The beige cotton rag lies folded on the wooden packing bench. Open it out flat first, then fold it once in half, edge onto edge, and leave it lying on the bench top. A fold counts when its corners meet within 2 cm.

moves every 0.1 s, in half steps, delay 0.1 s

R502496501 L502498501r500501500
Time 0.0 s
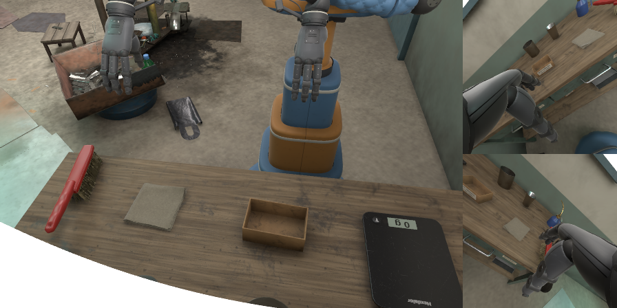C545 R432612432500600500485500401096t517487622i529606624m506607625r482607621e437552533 L538622435500600500515500599096t517513622i529394624m506393625r482393621e619586478

R510506491500502500500t500506502i499494501m500494500r501494500 L505490488500502508500t500495502i499506501m500506500r501506500
R520522474500504500500t500511502i499489501m500488500r501488500 L511476466501504518500t500489502i499511501m500512500r501512500
R533540455500508500500t500512501i499489501m500488500r501488500 L518466445503506526500i499511501m500512500r501512500
R541552439500510500500t500512500i499488500m500488500r501489500 L519462434505508532500t500489500i499512500m500512500r501512500
R547558431498512501500t500510500i499488500m500488500r501488500 L520458432506508536500t500490500i499512500m500512500r501512500
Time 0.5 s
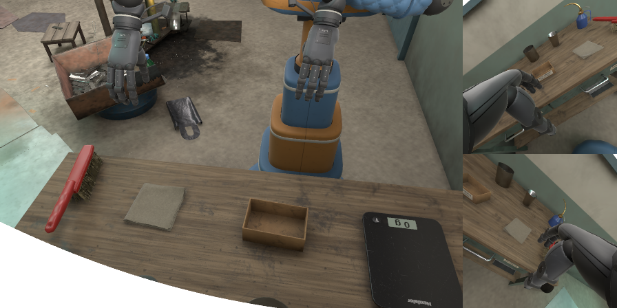C545 R437619425501600501480501402080t517499624i528594625m506595625r483595621e440559527 L540617427485599502519500598081t517502624i528406625m506405625r483405621e624585475

R547560431499512502500t500511500i499489500m500488500r501488500 L520458432504508536500t500490500i499511500m500512500r501512500e554484464
R547562433499512502500t500512500i499490500m500489500r501489500 L518458432504508536500t500488500i499510500m500511500r501511500e551482461
R549562430498512501500t500510500i500497500m500499500r500496500 L518458432504508536500t500490500i500505500m500505500r500505500e547480462
R549562430500512500500t500500499i500499500m500498500r500498500 L518458432504508536500t500498500i500504500m500504500r500503500
R547560431500512500500t500502500i500498500m500497500r500498500 L518458431506508536500t500498500
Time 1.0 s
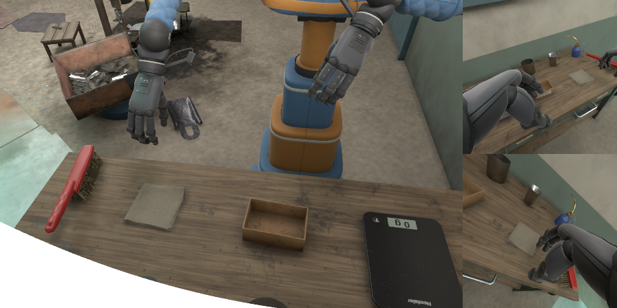C545 R449637404500600500469500405050t517514624i527581625m506582625r484581621e457575507 L543605407454588510526503596050t517487624i527420625m506420625r484420621e639581465

R547560433498510501500t500509499i499492499m500495499 L518460431506508536500i500502500
R544558434498510501500t500502500i500498500m500498500 L518460432504508536500t500490499i500506499m500503499
R538550444498510501500t500508499i500495499m500497499 L517464441503506534500t500499500i500501500m500501500
R530538458498508501500t500496500i500503500m500500501 L513470451504504528500t499500500i500499500
R519522478 L508478469503504518500t500503500m500499500
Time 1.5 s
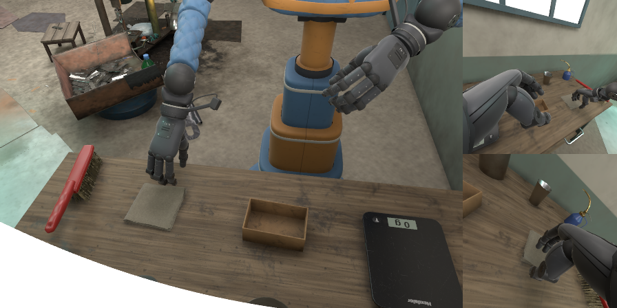C545 R461653386500600500460501408040t517520623i526575624m506578624r485579621e474578484 L546595389429568518531508595043t517483624i526424625m506423624r485421621e648573454

R507506494 L503488489i500498500m500499500
hold
hold
hold
hold
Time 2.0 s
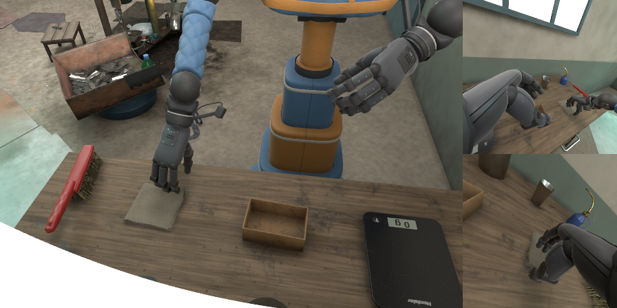C545 R462655384500600500460500409047t517515623i526578624m506578625r485579621e477578479 L547593386426564520532509594047t517485624i526422625m506422624r485421621e649571450

hold
R499494502 L502496506
hold
R501496504 L501498504
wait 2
R501496502
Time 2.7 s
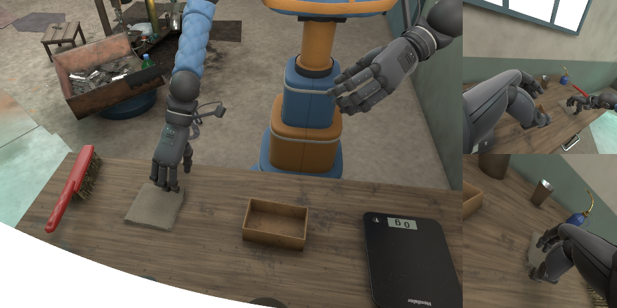C545 R462655384500600500460500409047t517515623i526578624m506578625r485579621e477578479 L547593386426564520532509594047t517485624i526422625m506422624r485421621e650571451

L501496502
hold
Re500506500 Le501504496
hold
Re497514503 Le501510496
Re497518503 Le500514494
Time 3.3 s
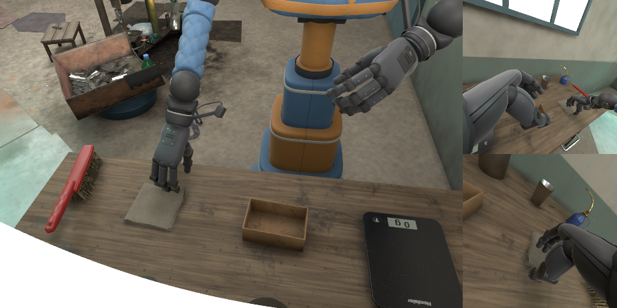C545 R462654384500600500460500409047t517515623i526578624m506578625r485579621e477579480 L547593386426564520532509594047t517485624i526422625m506422624r485421621e650572450

Re497520505 Le500516494
Re495520504 L501494502e500514494
Re495522504 Le500518494
Re495524504 L501496502e500520492
R501496502e495526504 Le500520492
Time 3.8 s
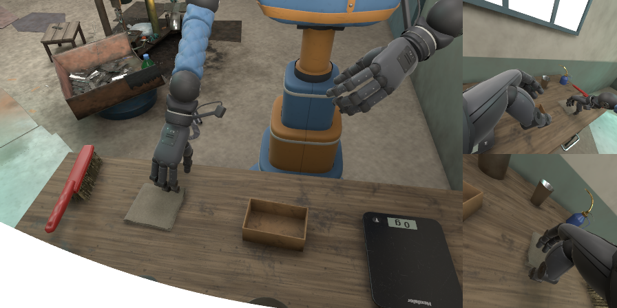C545 R462655384500600500460500409047t517515623i526578624m506578625r485579621e476585482 L547593386426564520532509594047t517485624i526422625m506422624r485421621e650576449

Re493528504 L501496502e501522489
R501496502e493530504 Le501524489
Re493532504 Le501526489
Re492532502 Le501526487
R501496502e492534502 L501496502e500528485
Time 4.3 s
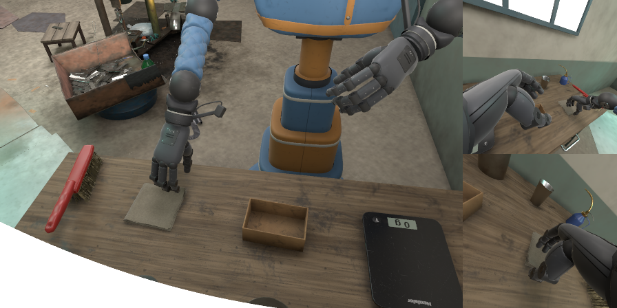C545 R462654384500600500460500409047t517515623i526578624m506578625r485579621e474593484 L547593386426564520532509594047t517485624i526422625m506422624r485421621e650583447

Re492536500 Le500528485
Re492538500 Le500530484
Re491538498 Le498530484
Re491538498 Le498530484
Re493538496 Le497530482
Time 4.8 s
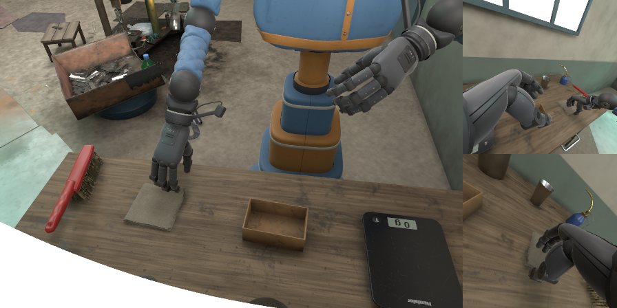C545 R462654384500600500460500409047t517515623i526578624m506578625r485579621e472603485 L547592386426564519532509594047t517485624i526422625m506422624r485421621e650591443

R501496502e492538494 Le496530480
Re492538494 Le496530480
Re492536492 Le496528478
Re492536492 Le496528478
Re493536490 Le496528478
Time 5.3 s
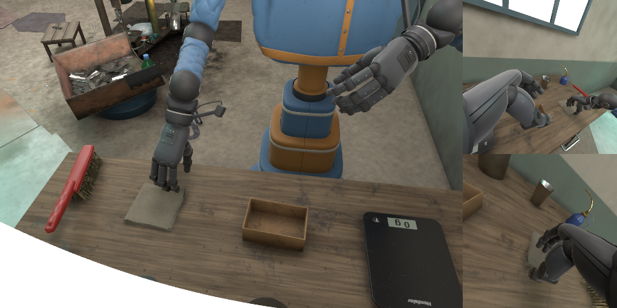C545 R462654384500600500459500409047t517515623i526578624m506578625r485579621e469614485 L547592386426564519532509594047t517485624i526422625m506422624r485421621e650599438

Re493536490 Le496528478
Re492536488 Le495526476
Re492536486 L501496504e493526477
Re492536486 Le493526475
Re492536486 L501496502e493526475
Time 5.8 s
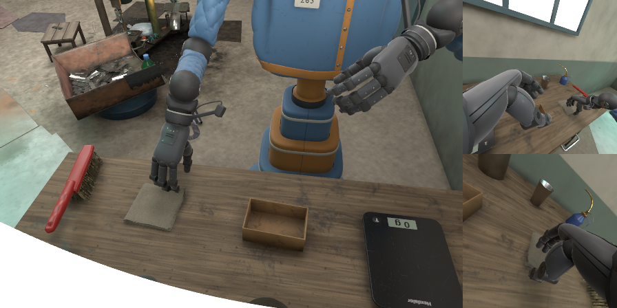C545 R462654384500600500459500409047t517515623i526578624m506578625r485579621e467624483 L547592386426564520532509594047t517485624i526422625m506422624r485421621e648607432

Re491534484 Le493524475
Re493534483 Le493524475
Re493534481 Le492524473
Re492534479 Le490524474
Re492534479 Le490522474
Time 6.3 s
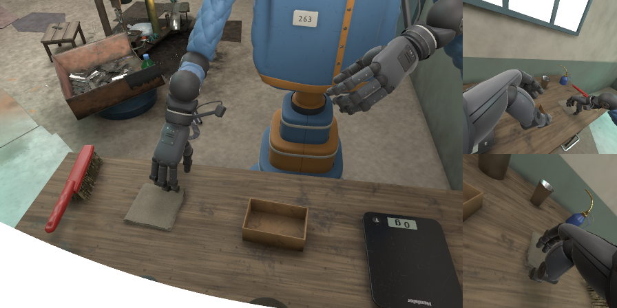C545 R462654384500600500460500409047t517515623i526578624m506578625r485579621e465634480 L547592386426564519532509594047t517485624i526422625m506422624r485421621e646614425

Re492534479 Le490522474
Re492532477 Le490520472
Re493532477 Le490520472
Re493532475 Le490520472
Re492532473 Le490520472
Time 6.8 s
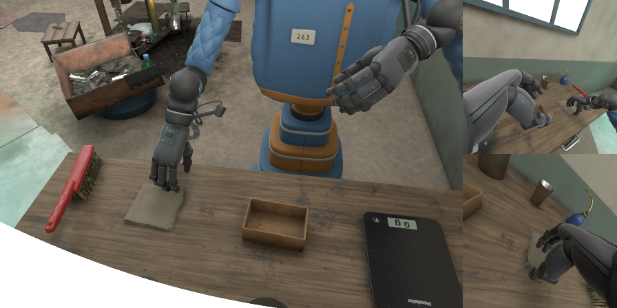C545 R462654384500600500460500409047t517515623i526578624m506578625r485579621e462644475 L547592386426564519532509594047t517485624i526422625m506422624r485421621e644619417

Re492532473 Le490518472
Re492530473 Le488518472
Re492530473 L501498504e488516472
Re494530471 Le490516472
R501498502e494526473 L501498502e489514474
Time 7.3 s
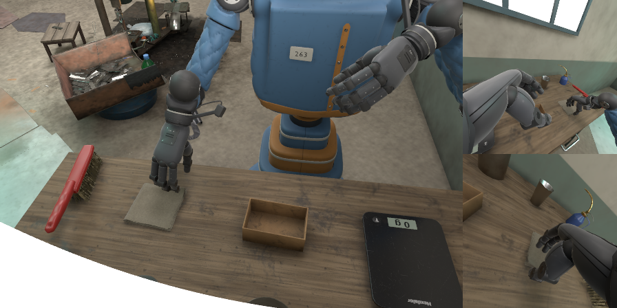C545 R462654384500600500460500409047t517515623i526578624m506578625r485579621e460653468 L547592386426564519532509594047t517485624i526422625m506422624r485421621e641624409

Re495522474 L501498502e490512478
Re496518478 Le493510481
Re496516480 Le493510483
Re496514480 Le492510486
Re497512482 L501500502e494510487
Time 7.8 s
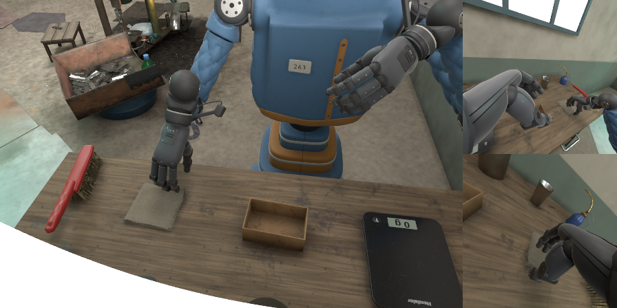C545 R462654384500600500460500409047t517515623i526578624m506578625r485579621e458659462 L547592386426564519532509594047t517485624i526422625m506422624r485421621e638627403

R501500502e498510484 Le495508489
Re498510486 Le495506491
hold
Re499506490 Le496506495
hold
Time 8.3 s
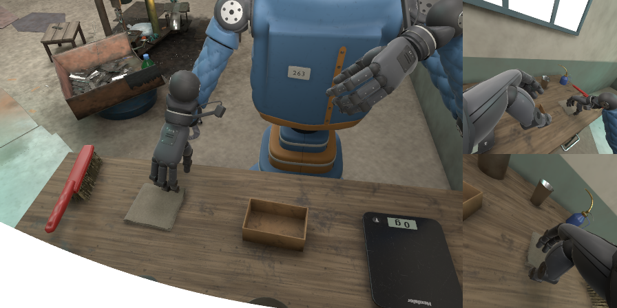C545 R462654384500600500459500409047t517515623i526578624m506578625r485579621e458662459 L547592386426564519532509594047t517485624i526422625m506422624r485421621e636628400

hold
hold
hold
hold
hold
R501520502
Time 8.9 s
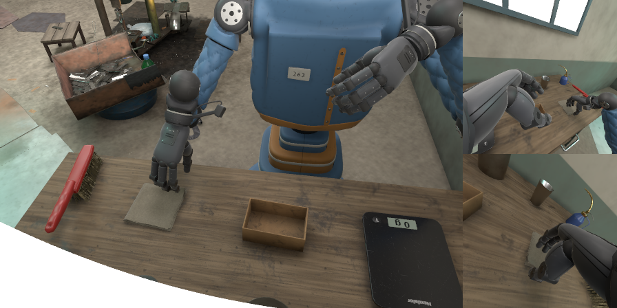C545 R462654384500600500460500409047t517515623i526578624m506578625r485579621e457662458 L547592386426564519532509594047t517485624i526422625m506422624r485421621e636628400

R499540502501502502500
R499542502
R501532502500500500500
R502518501
R501504502
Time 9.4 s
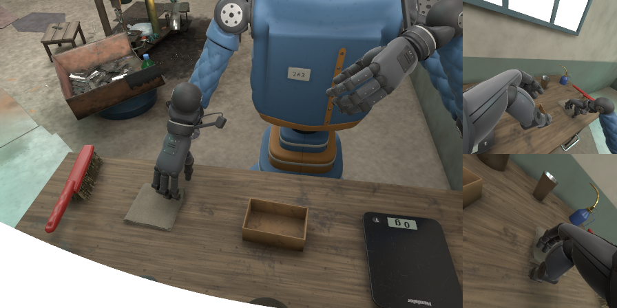C545 R462663385500600500459500409047t517515623i526578624m506578625r485579621e458666464 L547593386426564520532509594047t517485624i526422625m506422624r485421621e636628400

hold
hold
Rt500505500i500496500m500494499r500495500
hold
Ri500496500m500494499r500495500
Rt500504500i500496500m500495500r500494500
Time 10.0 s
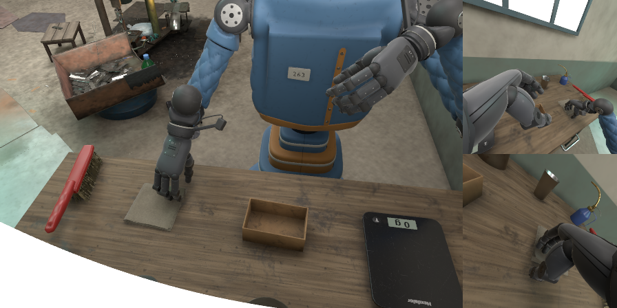C545 R462664385500600500459500409040t517518623i526576624m506574624r485575621e459666464 L547593386426564519532509594047t517485624i526422625m506422624r485421621e636628400

Ri500496500m500496500r500495500
Rt500503500i500496500m500496500r500494500
Rt500503500i500496500m500496500r501494500
Rt500504500i500496500m500496500r501494500
Ri500496500m500496500r501494500
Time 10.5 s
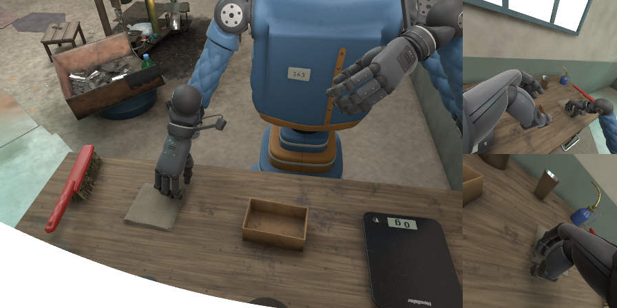C545 R462664385500600500459500409030t517523623i526570624m506568624r486567621e459666464 L547593386426564520532509594047t517485624i526422625m506422624r485421621e636628400

Rt500504500i500496500m500496500r501494500
Rt500504500i500496500m500496500r501494500
Rt500504500i500496500m500496500r501494500
Rt500504500i500496500m500496500r501494500
Rt500504500i500496500m500496500r501494500
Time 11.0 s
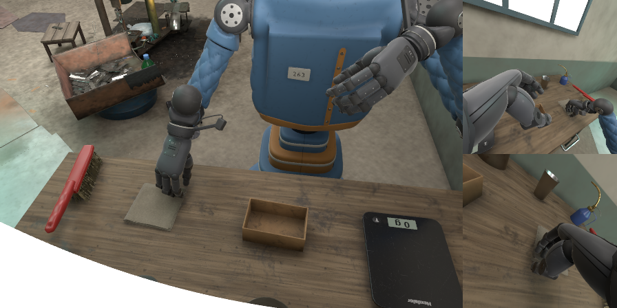C545 R462664385500600500459500409018t517528623i525564624m506562624r486558621e459666464 L547593386426564520532509594047t517485624i526422625m506422624r485421621e636628400

Rt500504500i500496500m500496500r501494499
Rt500504500i500496500m500495500r501494499
Rt500504500i500496500m500495500r500495500
Rt500504500i500496500m500495500
Rt500504500i500495500m500495500
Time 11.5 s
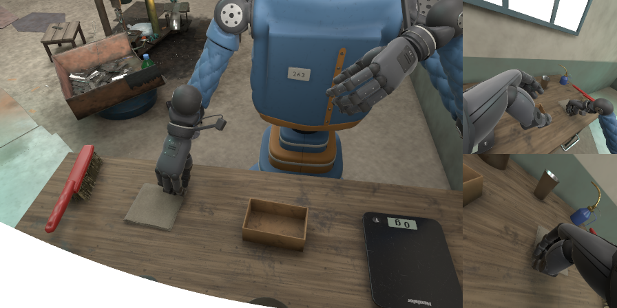C545 R462664385500600500459500409006t517534623i525558625m506555624r487549621e459666464 L547593386426564520532509594047t517485624i526422625m506422624r485421621e636628400

Rt500504500i500495500m500495500
Rt500505500i500495500m500495500
Rt500505500i500495500
Rt500505500i499494499
Rt500506500
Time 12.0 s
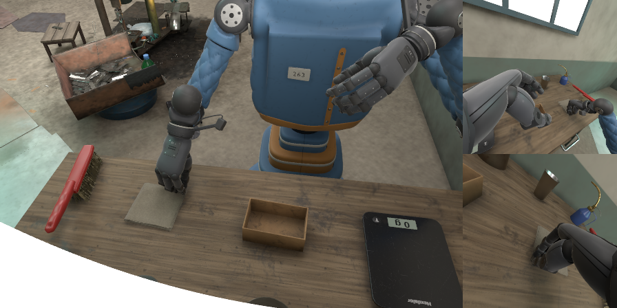C545 R462664385500600500459500409000t517539624i524553625m506548625r487547621e459666464 L547593386426564520532509594047t517485624i526422625m506422624r485421621e636628400

Rt500507499
Rt500507498i500496499m500498499
Rt502515495i499492497m500495498
Rt503521491i499488495m500493496
Rt503522491i499487495
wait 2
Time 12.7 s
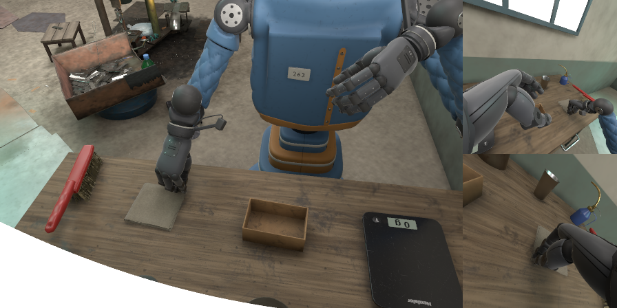C545 R462664385500600500459500409000t515542624i524549624m506548625r487547621e459666464 L547593386426564520532509594047t517485624i526422625m506422624r485421621e636628400

R501482502
R501464502
R501456502
R502460501i499488495
R501474502
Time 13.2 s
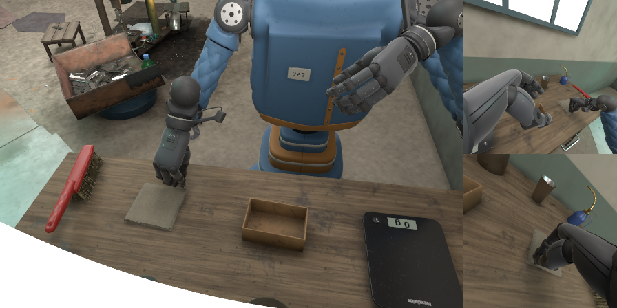C545 R462657385500600500459500409000t515542624i524549624m506548625r487547621e458664461 L547593386426564520532509594047t517485624i526422625m506422624r485421621e636628400

hold
R501496502t502501500i500503501m500503500r500504500
hold
Ri500502500
hold
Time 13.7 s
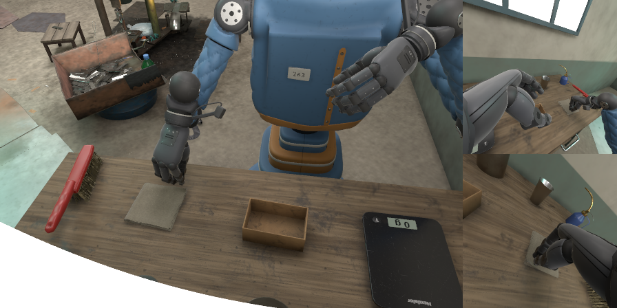C545 R462655385500600500459500409000t516541624i524552625m506551625r487551621e457662459 L547593386426564520532509594047t517485624i526422625m506422624r485421621e636628400

R502498501
Rt501502499
hold
Rt501502499i500502500
hold
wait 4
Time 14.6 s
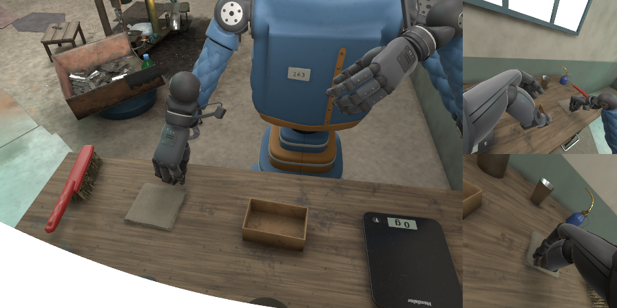C545 R462655384500600500459500409000t515539624i524550625m506551625r487551621e458663458 L547593386426564520532509594047t517485624i526422625m506422624r485421621e636628400

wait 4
Rt501502499i500503500
Ri500503500
Rt501503499m500500499
Ri500502500
Rt501504499i500502500m500499500
Ri500502500m500499500
Ri500502500
hold
Ri500503500
Ri500503500
Ri500503500
Ri500503500
Rt501503499i500503500
Ri500503500
Ri500503500
Ri500503500
Rt501504499i500503500
Ri500503500
Ri500503500
Ri500503500
Rt501503499i500503500
Ri500503500
Ri500503500
Ri500503500
Rt501504499i500503500
Rt501502499i501508502m500501500r500502500
R501498502t500492500i501514502m500508500r499508500
R501502502t500480500i502523502m500519501r498519501
R501504502t500476500i502524501m500521500r498522500
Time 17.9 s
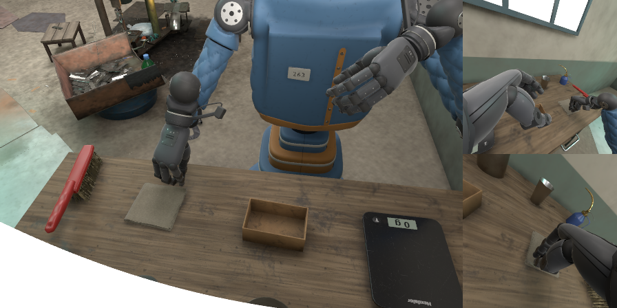C545 R462655384500600500459500409002t515536623i524555626m506555624r487556621e458663459 L547593386426564520532509594047t517485624i526422625m506422624r485421621e636628400

R501506502i502518498r499516499
R501508502t501492500m500510500r499509499
R501510502m500506500
R500512500i500501499
R500514500r500501500
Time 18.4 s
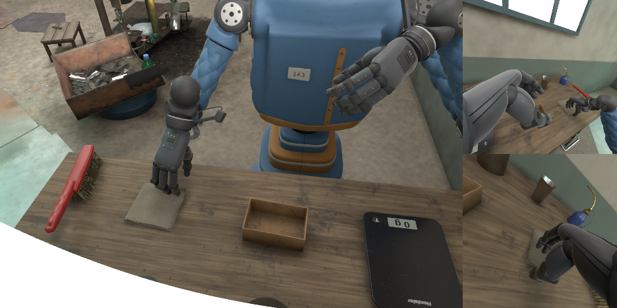C545 R462658384500600500459500409045t516516624i526578625m506576625r485576621e458664460 L547593386426564520532509594047t517485624i526422625m506422624r485421621e636628400

R501514502
R501514502t501501500i500499500
R501514502
R501512502
R501510502
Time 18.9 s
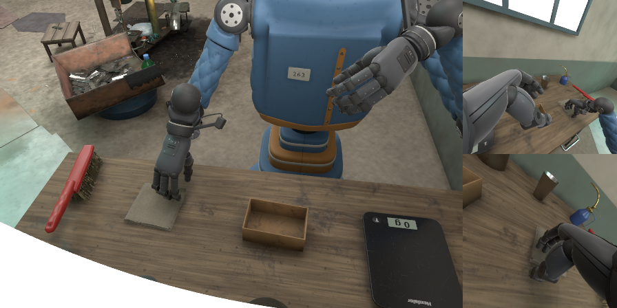C545 R462663384500600500459500409044t517516624i526577625m506577625r485577621e458666463 L547593386426564520532509594047t517485624i526422625m506422624r485421621e636628400

R501506502
R501502502
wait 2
Rt500505500i500495500m500495500r500495500
hold
Rt500505500i500495500m500495500r500495500
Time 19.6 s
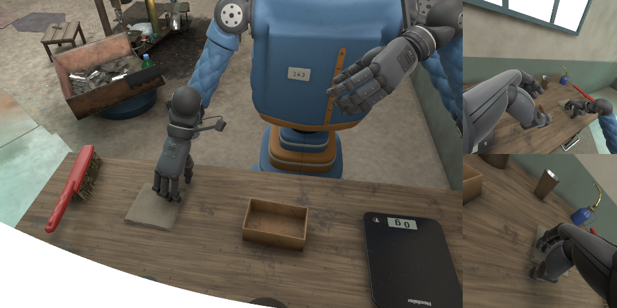C545 R461665384500600500459500409042t517517624i526576625m506576625r485576621e459666465 L547593386426564520532509594047t517485624i526422625m506422624r485421621e636628400

Rt500504500i499494500m500495500r500495500
Rt500504500m500495500r500495500
Rt500504500i499494500m500495500r500495500
Rt500504500i499494500m500495500r500495500
Rt500505500i499494500m500495500r500495500
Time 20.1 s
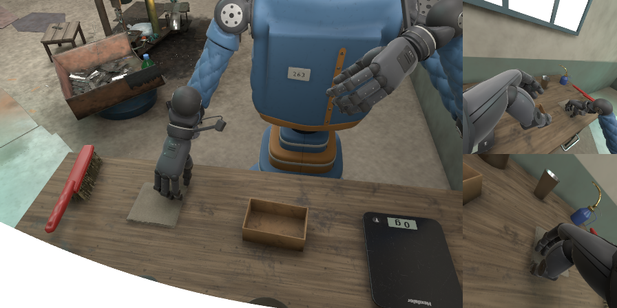C545 R461664384500600500459500409027t517524624i525568625m506568625r486568621e459666465 L547593386426564520532509594047t517485624i526422625m506422624r485421621e636628400

Rt500505500i499494500m500495500r500495500
Rt500505500i499494500m500494500r500495500
Rt500505500i499493500m500494500r500495500
Rt500505500i499493500m500494500r500495500
Rt500505500i499492499m500494500r500495500
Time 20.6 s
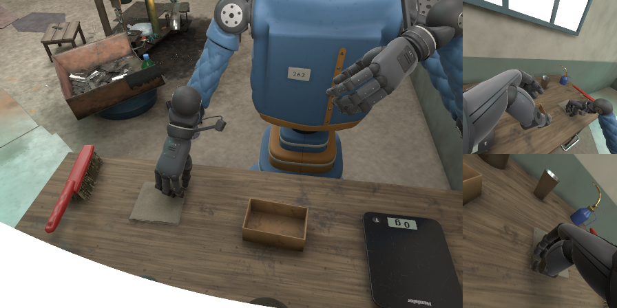C545 R461664384500600500459500409013t517531624i525560625m506560625r486560621e459666465 L547593386426564520532509594047t517485624i526422625m506422624r485421621e636628400

Rt500505500i499492499m500494500r500495500
Rt500506500i499493499m500494500r500495500
Rt500506500i499494499m500494500r500495500
Rt500507499m500494499r500495500
Rt500508499r500495500
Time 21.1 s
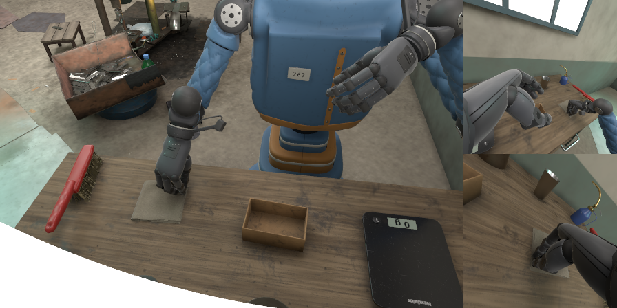C545 R461664384500600500459500409000t517536625i524552625m506551625r487553621e459666465 L547593386426564520532509594047t517485624i526422625m506422624r485421621e636628400

Rt501510497i499494498
Rt502518494i499490496m500495497
Rt503525490i499485494m500492496
hold
hold
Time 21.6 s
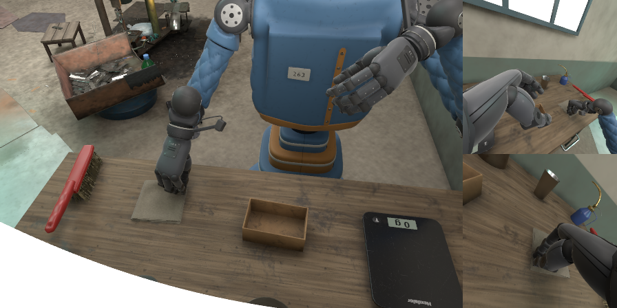C545 R461664384500600500459500409000t516538624i524551625m506550625r487548621e459666465 L547593386426564520532509594047t517485624i526422625m506422624r485421621e636628400

hold
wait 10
R501478502
R501458502
R500446500
R501446502
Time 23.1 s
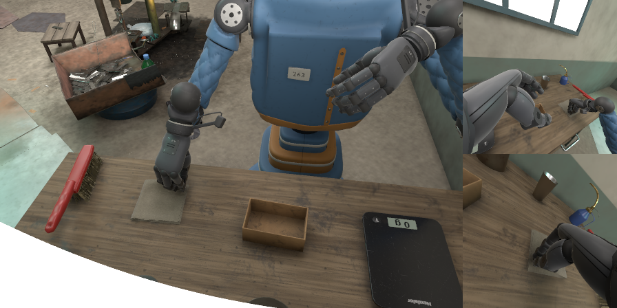C545 R461660384500600500459500409000t516538624i524550625m506549625r487548621e458665462 L547593386426564520532509594047t517485624i526422625m506422624r485421621e636628400

R501464502
hold
hold
hold
R505472503498498501500e491488484
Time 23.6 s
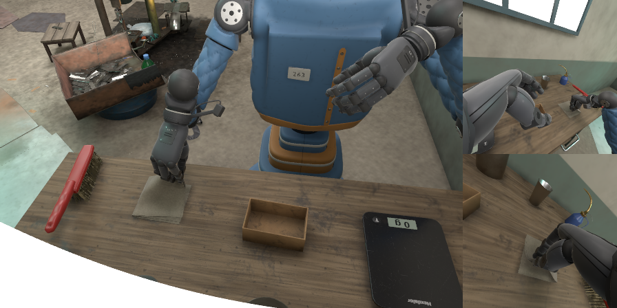C545 R461653384500600500459500409000t516538624i524550625m506549625r487548621e457662457 L547593386426564520532509594047t517485624i526422625m506422624r485421621e636628400

R507444502496496499500e456460477
R510420499494492500500e425426478
R515408502492488502500e423410478
R521400502490484501500e443414475
R525398501489482499500e463422471
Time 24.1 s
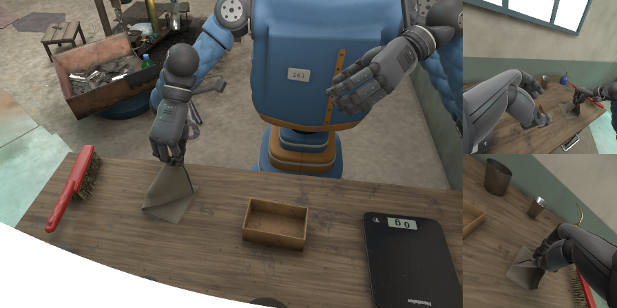C545 R464635384499600495466495406000t516538624i524550625m506549625r487548621e444648453 L547592386426564519532509594047t517485624i526422625m506422624r485421621e636628399

R525398501488482501500e475426470
R525398501486482502500e475420476
R527398501488482501500e470412483
R527400501488482501500e474410489
R533402499485480500500e481412491
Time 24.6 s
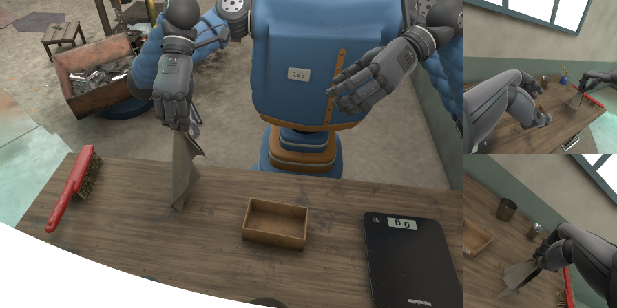C545 R471608383499599484483484403000t516538624i524549625m506549625r487548621e435625446 L547593386426564520532509594047t517485624i526422625m506422624r485421621e636628399

R541406499485480500500e489414491
R551410496486480502500e495416491
R557412496486480502500e505418488
R555418497487480499500e517440479
R551428496487482499500e529460469
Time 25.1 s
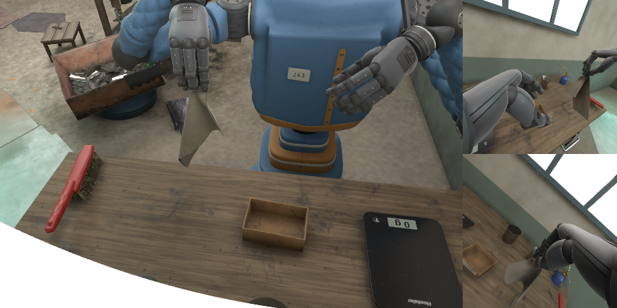C545 R484583381501596471501471404000t515538624i524549625m506549625r487548621e432601443 L547593386426564519532509594047t517485624i526422625m506422624r485421621e636628399

R541444497490486501500e526472474
R529460500492492500500
R515478502496496499500
hold
hold
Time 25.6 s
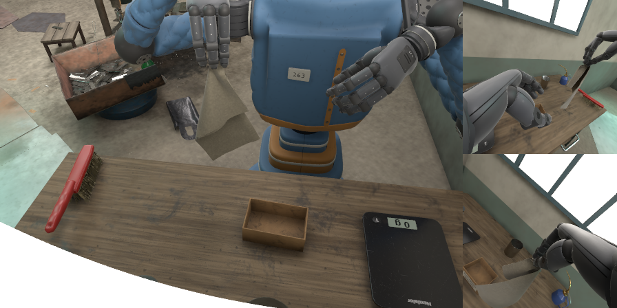C545 R492573380504594466510465407000t515538624i524549624m506549625r487548621e438593438 L547593386426564520532509594047t517485624i526422625m506422624r485421621e636628399

hold
hold
hold
hold
hold
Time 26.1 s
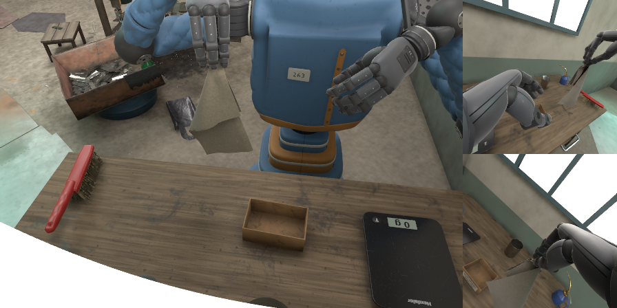C545 R492573380504594466510465407000t515538624i524549624m506549625r487548621e438593438 L547593386426564520532509594047t517485624i526422625m506422624r485421621e636628399

hold
hold
hold
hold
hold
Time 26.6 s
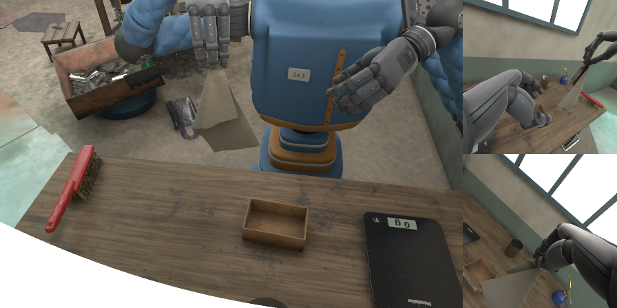C545 R492573380504594466510465407000t515538624i524549624m506549625r487548621e438593438 L547593386426564519532509594047t517485624i526422625m506422624r485421621e636628399

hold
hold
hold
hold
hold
